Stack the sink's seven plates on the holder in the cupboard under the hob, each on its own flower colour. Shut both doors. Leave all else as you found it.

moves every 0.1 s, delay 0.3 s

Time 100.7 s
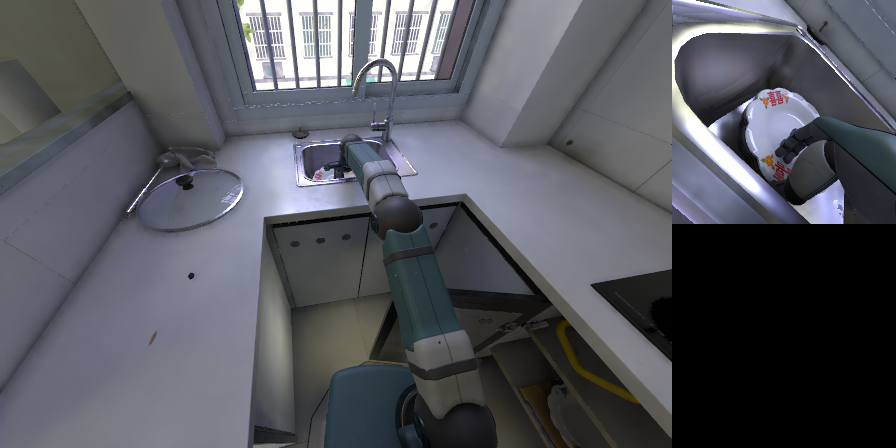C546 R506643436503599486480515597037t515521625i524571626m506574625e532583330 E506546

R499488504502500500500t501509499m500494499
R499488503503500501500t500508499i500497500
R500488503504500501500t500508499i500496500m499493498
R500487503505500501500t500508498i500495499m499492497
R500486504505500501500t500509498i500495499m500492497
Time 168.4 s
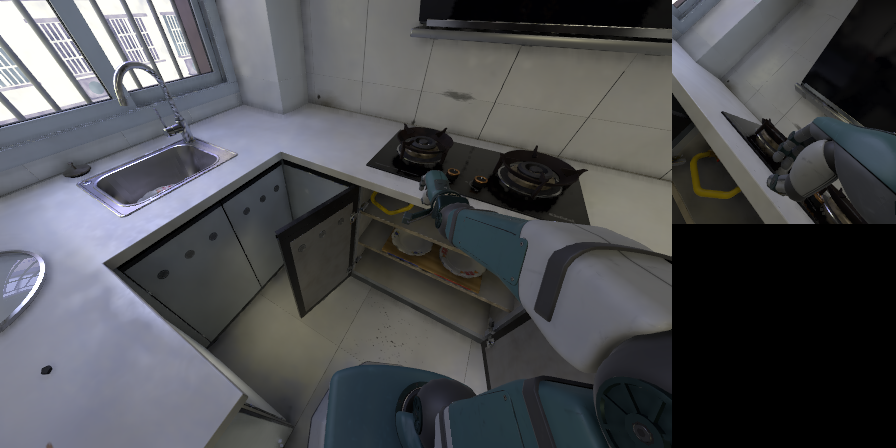C546 R565603378511580559514440579018t515530624i524563625m506563625e545535250 E506546

B559505585
B558505584
B557505582
B556505580
B554504576
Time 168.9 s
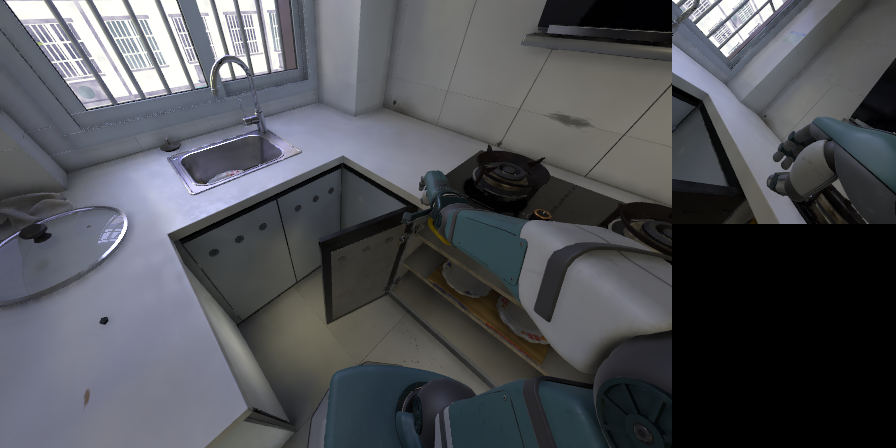C546 R565603378511580559514440579018t515530624i524563625m506563625e546535251 E506546

B551504572
B547504568
B543503561
B538503553
B534502547
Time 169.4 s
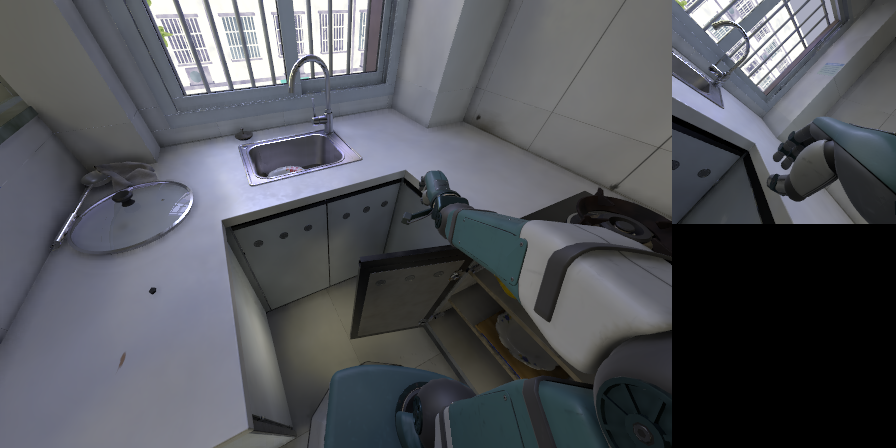C546 R565603378511580559514440579018t515530624i524563625m506563625e545535250 E506546

B528502540
R501500500 B522502531
B516501523
B510501513
R501499499
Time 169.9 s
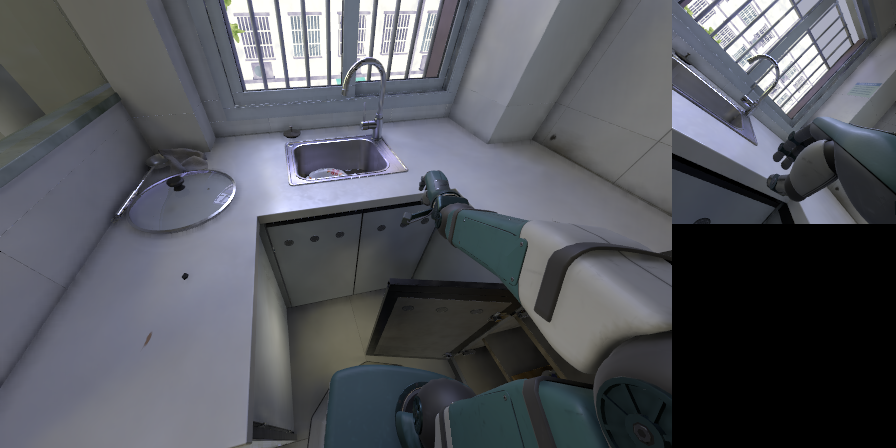C546 R565603377511580559514440579018t515530624i524563625m506563625e545535248 E506546

R501499499
hold
hold
hold
hold
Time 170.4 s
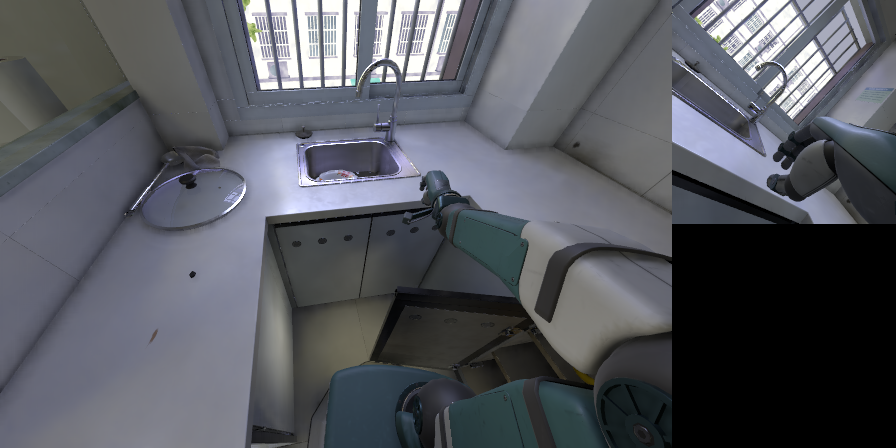C546 R566603378511580559514440579018t515530624i524563625m506563625e545535248 E506546

R500500500
hold
hold
R489499520496497501500t500494500i500506500m500507500 B500500500
R477497541491493501500t500486500i500514500m500515500
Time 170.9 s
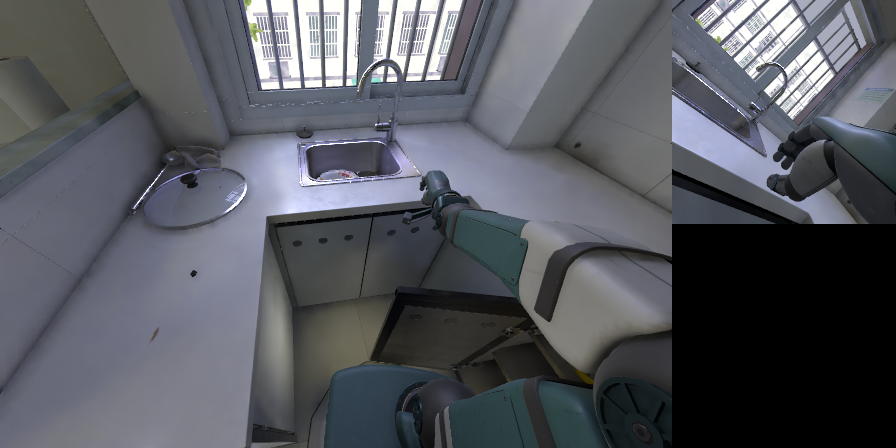C546 R566603378511580559514440579018t515530624i524563625m506563625e545535248 E506546

R469498551489492501500
R467497548490492501500
R464497546490492501500i500503500
R461498545489492501500
R459498543490492501500
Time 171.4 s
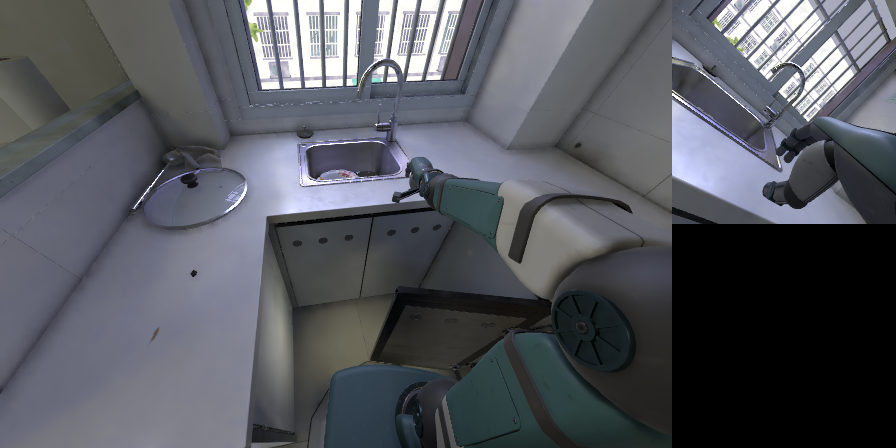C546 R555602395504587548507451587044t515517624i524576625m506577625e548535264 E506546

R458499542490493500500
R456500541490493500500
R454502540489493500500
R454505538488493499500
R455510537487493499500
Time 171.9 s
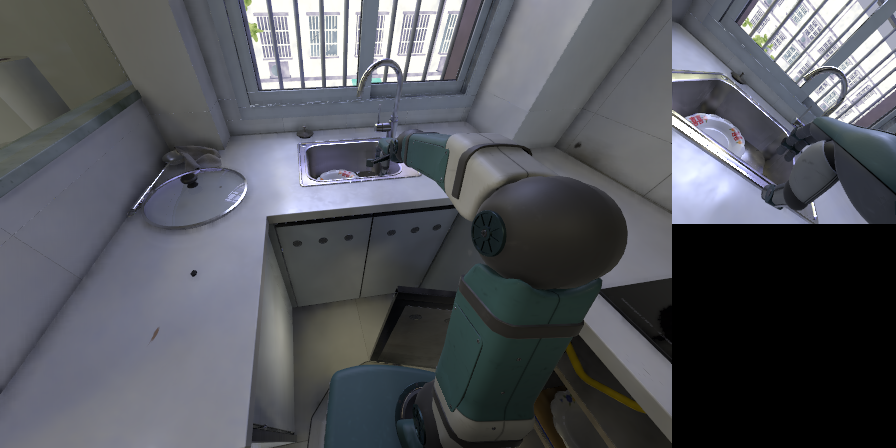C546 R534602417499595530495470595046t515516624i524577625m506578625e545542288 E506546

R459519534486494498500
R464527530485495498500
R473535522485497498500
R482539515487498498500
R490539507490499498500
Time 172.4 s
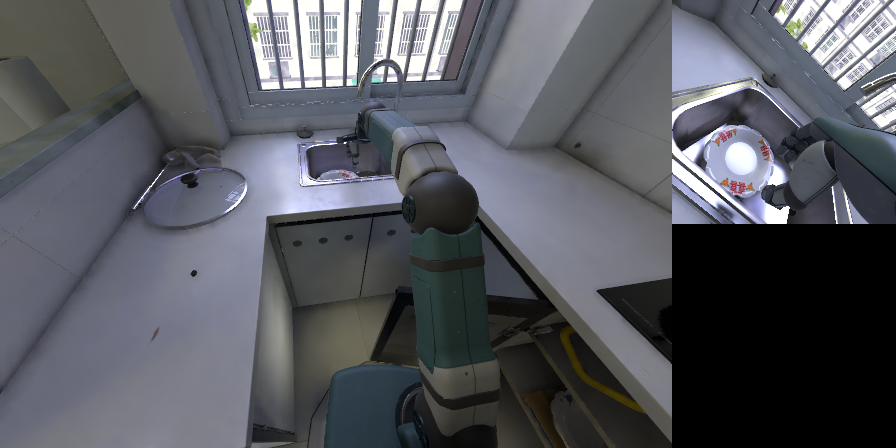C546 R513610434499600505483495598046t515516624i524577625m506578625e537563317 E506546

R495538501493499499500
R499536498495500499500
R501534497496500499500
R501522498
hold
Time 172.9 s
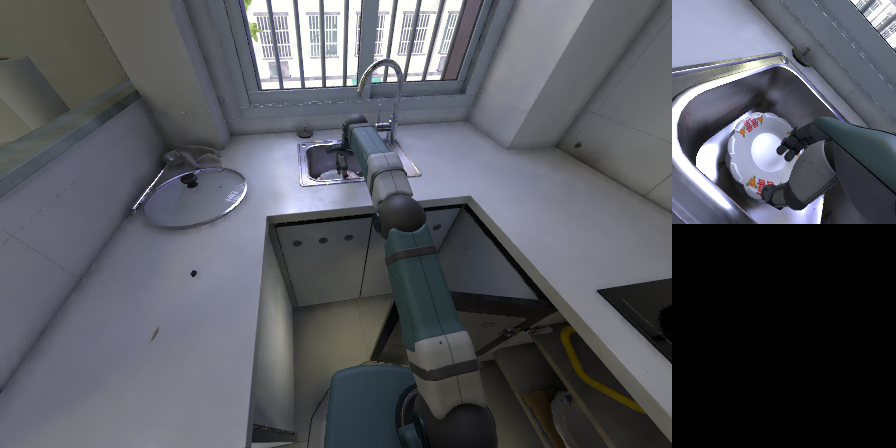C546 R508630437503599487481514597046t515516624i524577626m506578625e532583330 E506546

R500500500500500500500
hold
hold
hold
hold
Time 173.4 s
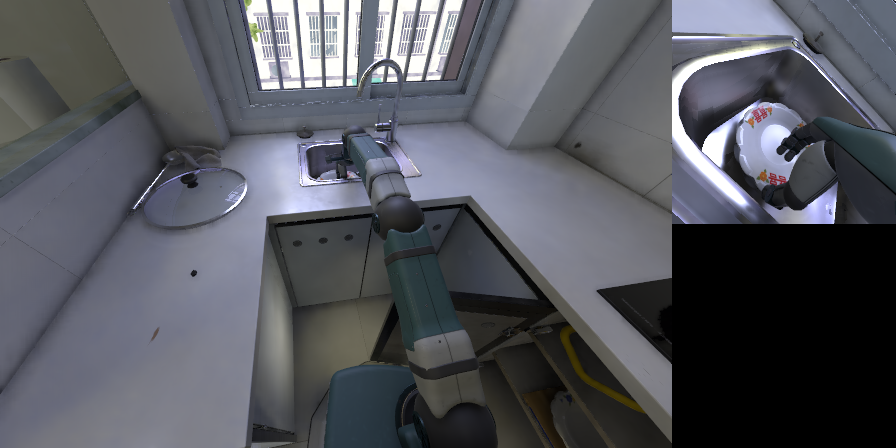C546 R508636436503599484481516597046t515516624i524577626m506578625e532583330 E506546

R501508499499500500500
R502517499498501500500
R502520499
R502517499499500500500
R501513500499500500500
R501513500
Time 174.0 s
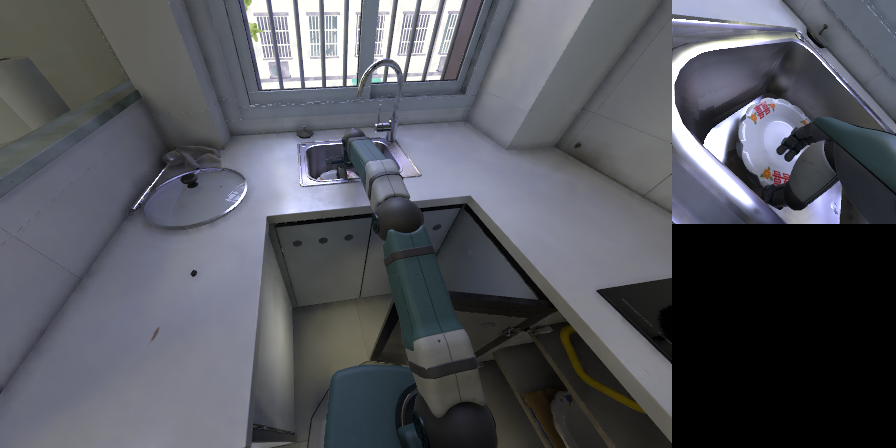C546 R509642436503598483482518597046t515516624i524577626m506578625e533584330 E506546

R500512500499500500500
R500510500
R499509503501500500500
R499506504504500501500
hold
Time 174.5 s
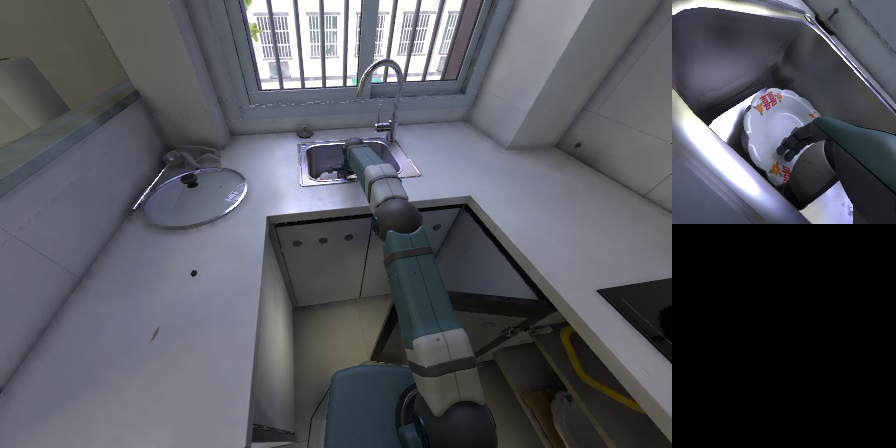C546 R509648436503598481482519597046t515516624i524577625m506578625e533586331 E506546

hold
Ri500503500
hold
Rt500505500i500496500m501496500
hold
Rt500500501m500496500
Rt500499500i500496500m500496500
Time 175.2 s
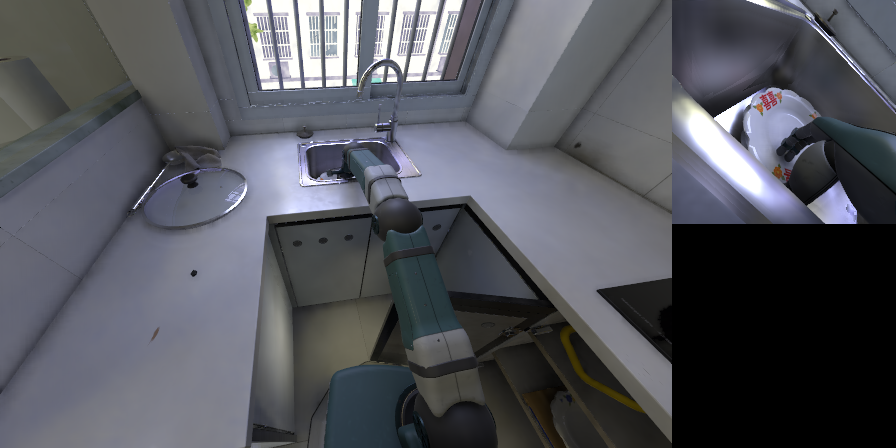C546 R509649437502599485482515597045t515516624i524575625m506577625e533585331 E506546

Ri500496500m500496500
Ri500496500m500496500
Rt500505500i500499500m500499500
Rt501509499m500499499
R500500500t501510499i500498499m500498499
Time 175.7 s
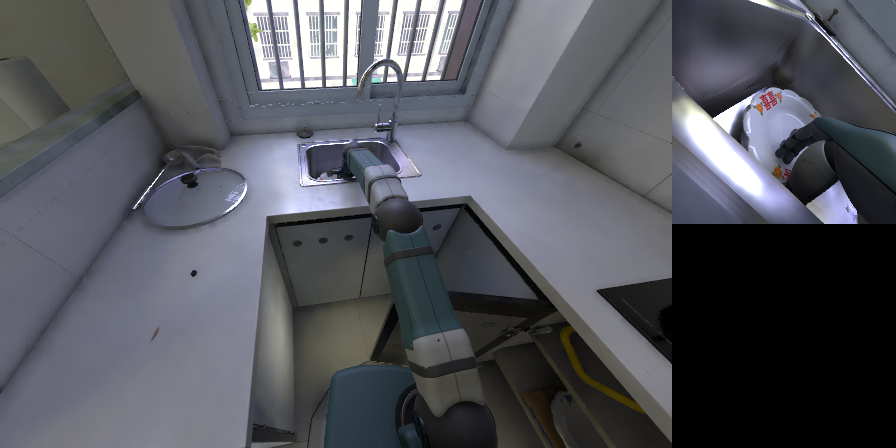C546 R509650437502599485482516597039t515516624i524570625m507571625e533585331 E506546

R500497502501500500500i500497499m500497499
R500493504t500510498i500496499m499496499
R500490504502499500500t500510499m499495499
R499490504502499500500t500510499i499496500m499494499
R499490504502500500500t501510498i499495499m500493498
R500490504502500501500t501511498i499493499m500492498
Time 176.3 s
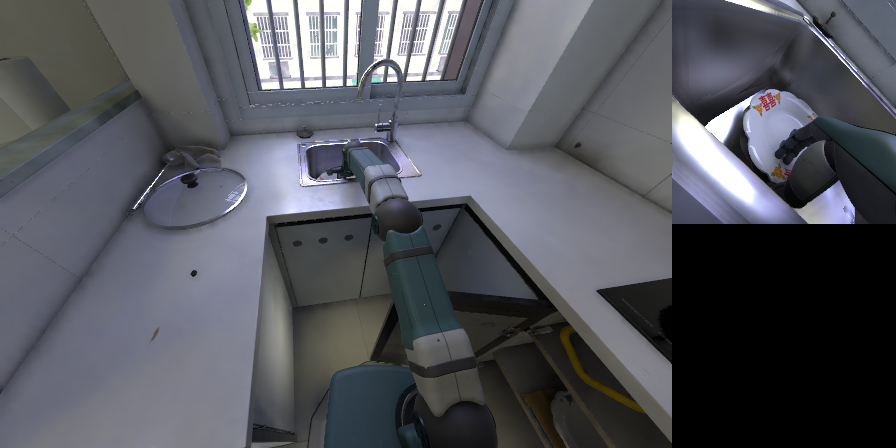C546 R509647438503599486482514597033t515521624i524568625m506570625e533585331 E506546

R500490504503500501500
R500489504504500501500t500511498i499493498m500492497
R499489504504500501500t500512498i499493498m500492497
R499489504503500500500t500512497i499492498m499492497
R499489504503500500500m499491497
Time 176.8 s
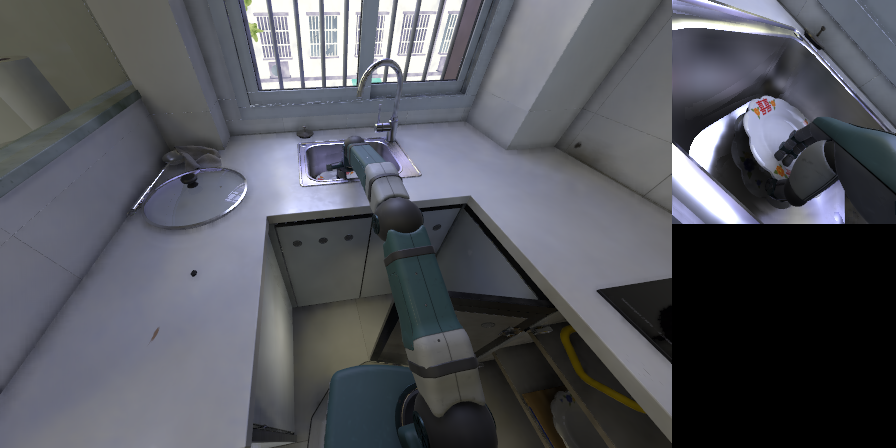C546 R508642441502600492482509598024t516526623i523565625m506566625e533584330 E506546

R500489504504500501500t501510498i500492498m499490497
R500489504504500501500t501510498i500492498
R500489504504500500500t501511498i499491498m500491497
R500489504504500500500t501511497i499491497m500491496
R501489503504500500500t501512497i499490497m500490496
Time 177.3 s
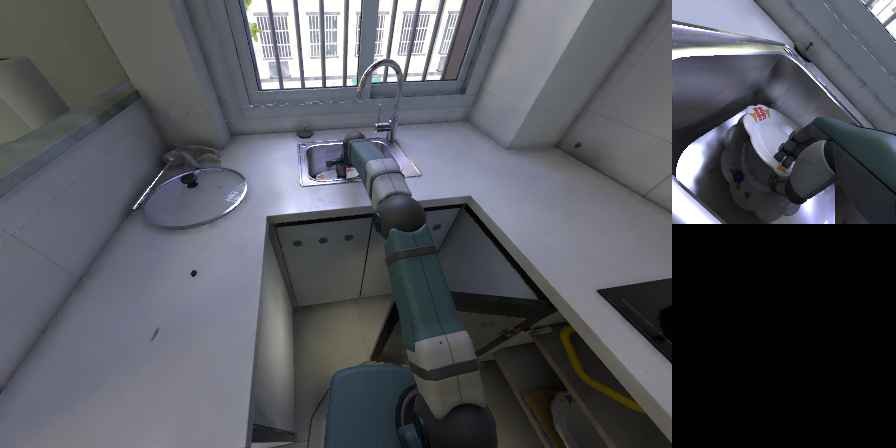C546 R508637443500600499482501598013t515533622i523561624m506562624e533581329 E506546

R501489503504500501500t501511497i499490497m499490496
R500489502504500501500t501510497i498490497m499490496
R500488501504500501500t501511497i498490497m499490496
R501486501504500501500i498490497m499490496
R501480501507500501500t501513496i499490497
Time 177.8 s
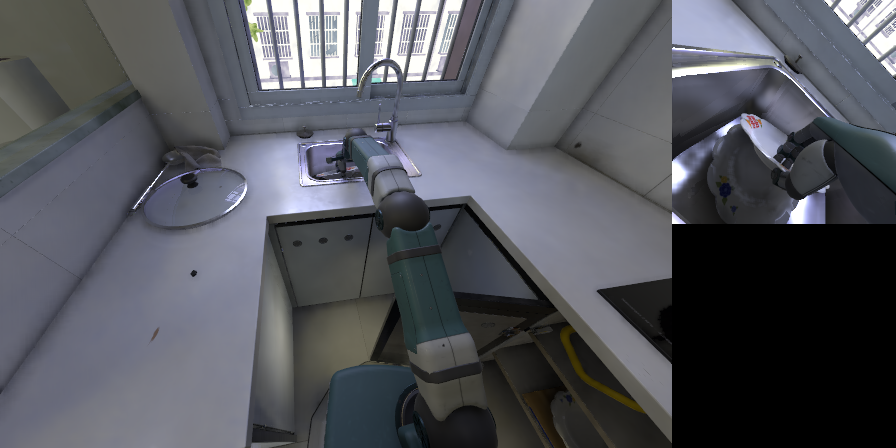C546 R507631445499600507481493598001t515540621i523555623m506557623e533577327 E506546

R501472500511500502500t501515495i499489496m500491496
R501466497514500502500i498489496m500491496
R501463495515500503500t501516494
R501461493514500503500i497488495m499489494
R502460490514500503500t502514495m499487493
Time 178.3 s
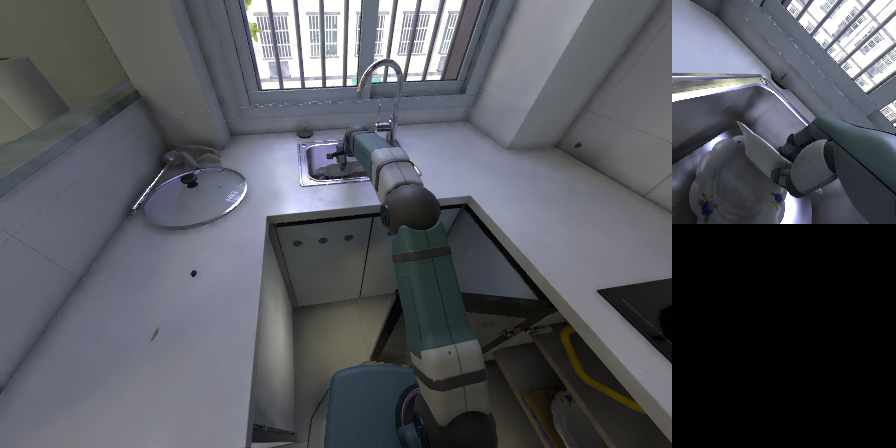C546 R507620446496597522482477596000t515540622i524553624m507554624e535568320 E506546

R503458486513500502500
R504455482512500502500
R504451478512500502500
R506451474510500502500
R509455467508501502500
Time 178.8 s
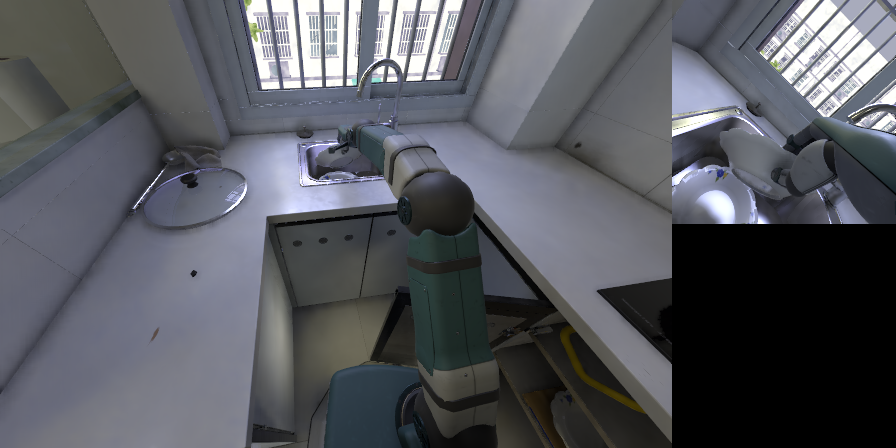C546 R508598441492589545483454587000t515540622i523553625m509554624e537553306 E506546

R512461461506501502500
R515471454504501501500
R518479451502501500500
R520488448499502499500
R521493447498502499500
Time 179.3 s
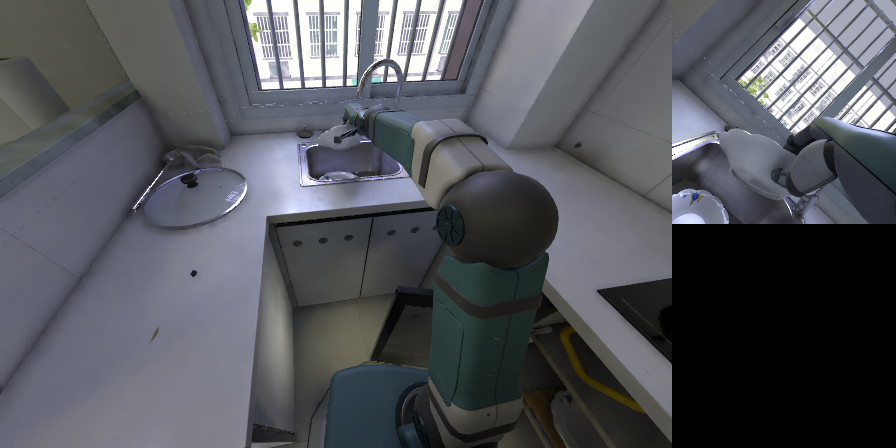C546 R513577423490582557486442580000t515540622i523553624m509554625e542540284 E506546

R520497447497502500500
R520498447497502500500t502515494m496487492
R519498446497502499500
R517498449497502499500
R511498468
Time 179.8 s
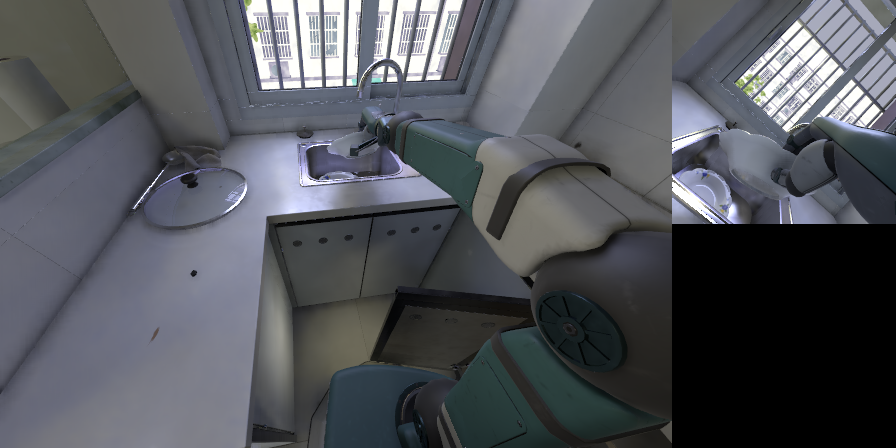C546 R523573396492583556489444582000t515540622i523553624m508554625e546535256 E506546

R505500489498501500500
hold
R500499500
hold
B497500496
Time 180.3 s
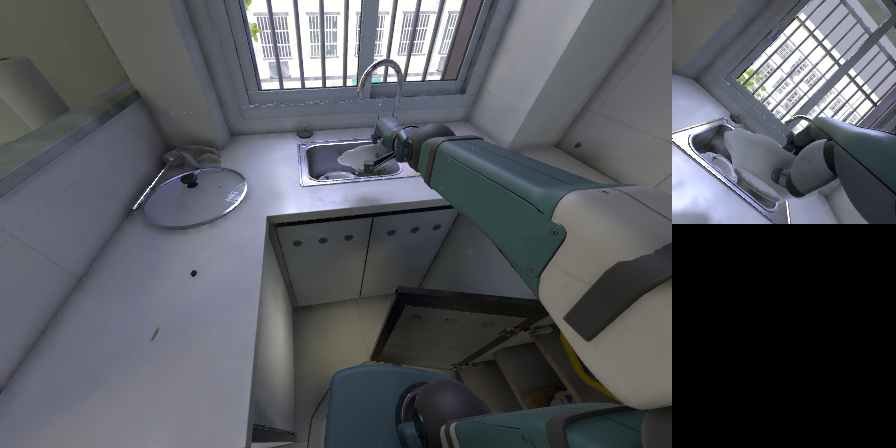C546 R528573382494585553490447584000t514539622i523553625m504554624e548536243 E506546

B491500488
R500499499501500500500 B484500478
R501499499 B478501469
B473501461
B467501454
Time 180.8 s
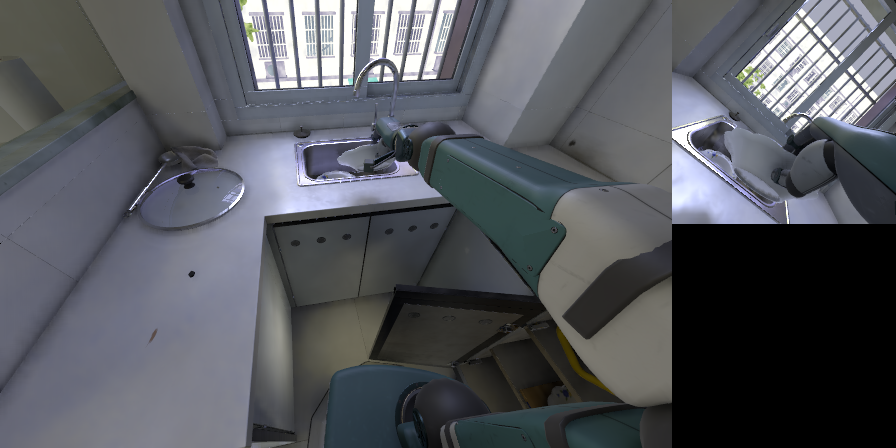C546 R528573382494585553490447584000t514539622i523553625m504554624e548536243 E506546

R501498499 B461502447
B456502438
B452503433
B449503428
R501499499t502514495i497487494 B446504423
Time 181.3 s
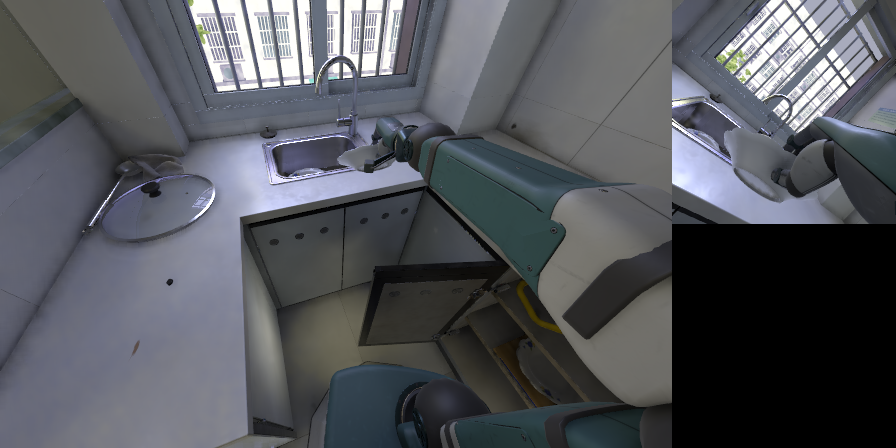C546 R528573382494585553490447584000t514539622i523553625m504554624e548536243 E506546

B443504420
R501499500501500500500 B441505417
B440505416
B440505415
B440505417
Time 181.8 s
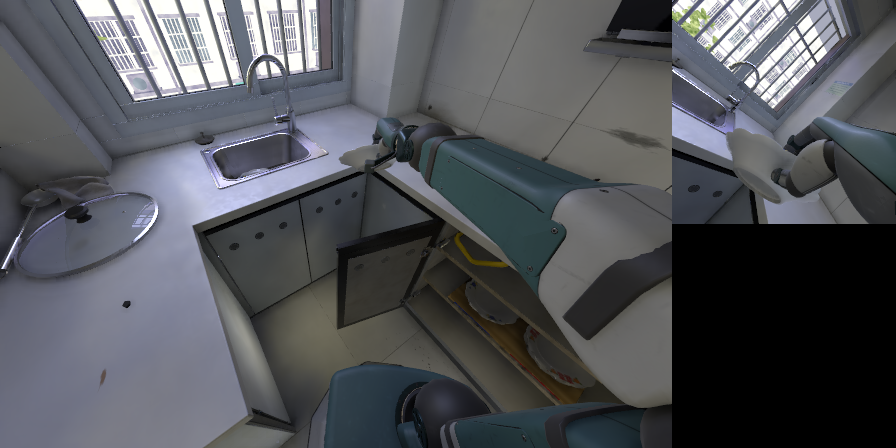C546 R528573382494584553490446584000t514539622i522553625m504553624e548536243 E506546

B442505418
B443505421
B445505424
B448504429
B452504435
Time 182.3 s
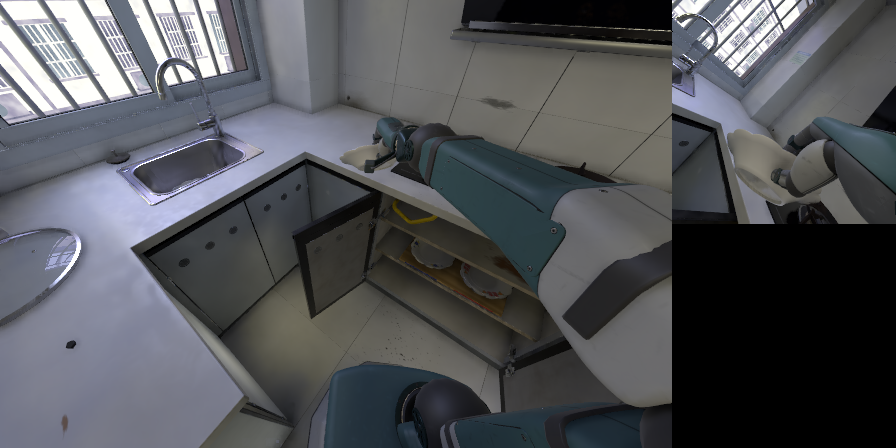C546 R529573382494584553490446584000t514539623i522553625m504553624e548536243 E506546

R500499500 B457503440
B462503446
R499499500 B467502454
Rt501514495m501489493 B472502463
B478502472
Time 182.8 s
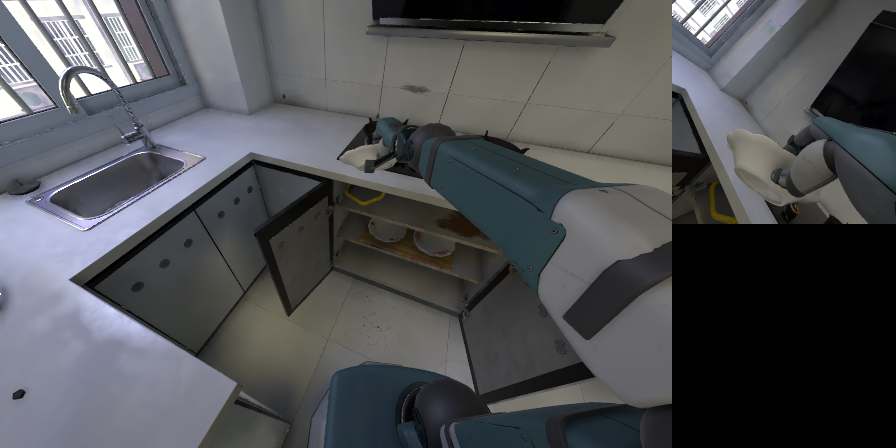C546 R528573382494584553490446584000t514539623i522553625m504553624e548536243 E506546

B484501480
B491501489
R499499500
hold
hold
